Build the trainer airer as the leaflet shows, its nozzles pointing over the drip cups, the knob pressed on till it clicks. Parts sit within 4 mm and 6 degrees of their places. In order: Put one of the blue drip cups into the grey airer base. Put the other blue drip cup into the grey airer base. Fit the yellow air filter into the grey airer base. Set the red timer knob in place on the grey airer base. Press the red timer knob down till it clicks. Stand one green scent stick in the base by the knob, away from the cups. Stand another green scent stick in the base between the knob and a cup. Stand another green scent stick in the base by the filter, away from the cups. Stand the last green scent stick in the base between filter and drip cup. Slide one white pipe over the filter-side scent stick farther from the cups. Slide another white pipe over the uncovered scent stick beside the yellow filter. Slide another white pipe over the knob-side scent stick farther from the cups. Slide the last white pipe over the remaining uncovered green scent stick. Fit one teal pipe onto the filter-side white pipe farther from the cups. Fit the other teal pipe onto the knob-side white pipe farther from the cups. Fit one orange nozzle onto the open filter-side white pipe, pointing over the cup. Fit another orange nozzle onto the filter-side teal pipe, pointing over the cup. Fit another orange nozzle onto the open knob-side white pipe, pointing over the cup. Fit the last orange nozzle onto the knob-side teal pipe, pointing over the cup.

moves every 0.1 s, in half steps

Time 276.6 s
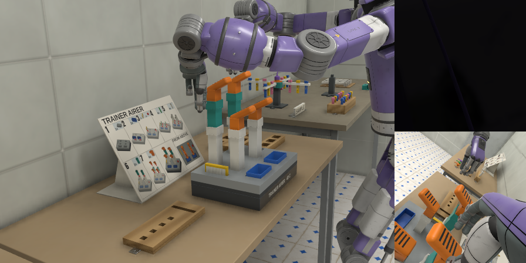C515 R532537599500600499446499416045t515516624i524576625m507577625r490540566e589506677 L499553519500600500497500400020t515471624i523436626m506436625r490460566e565520492

R547450542500502500500
R573502567500504500500
R588544579501506497500
R588554581501506497500
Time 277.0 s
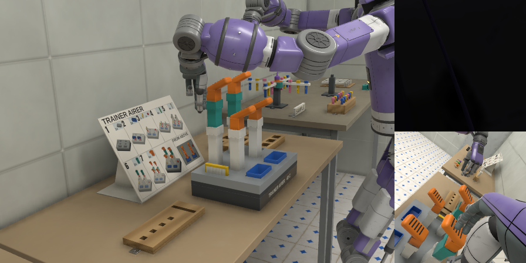C515 R544534610499600499444499417045t515516624i524576625m507577625r490540566e600504688 L499553519500600500497500400020t515471624i523436626m506436625r490460566e565519492

R587558578502506499500
R586556574502504499500
R583556570501504497500
R573558565501504497500
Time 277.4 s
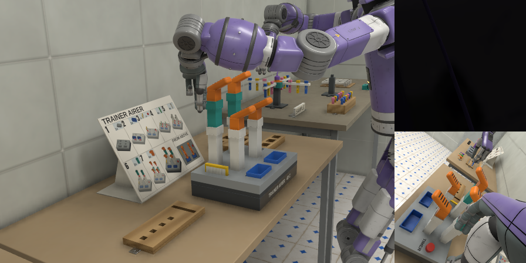C515 R562545626500600500441500420045t515516624i524576625m507577625r490540566e623509701 L499553519500600500497500400020t515471624i523436626m506436625r490460566e565519492

R553558548
R532558528
R516554512e527504506
R506546506
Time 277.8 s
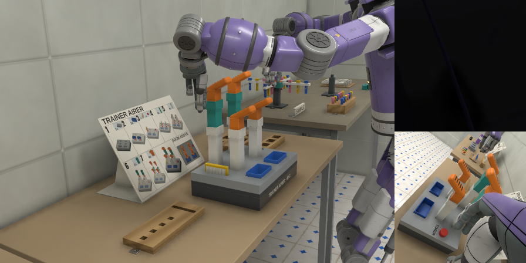C515 R570557633500600501440501420045t515516624i524576625m507577625r490540566e636511705 L499553519500600500497500400020t515471624i523436626m506436625r490460566e565519492

R501526504
hold
hold
hold
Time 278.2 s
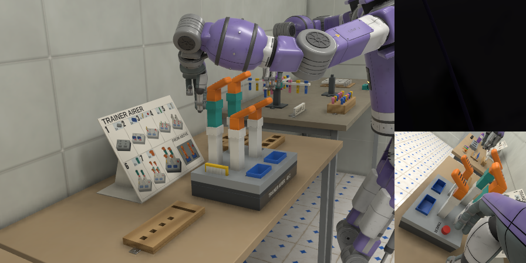C515 R571561633500600501440501420045t515516624i524576625m507577625r490540566e637511705 L499553519500600500497500400020t515471624i523436626m506436625r490460566e565519492

hold
hold
hold
hold
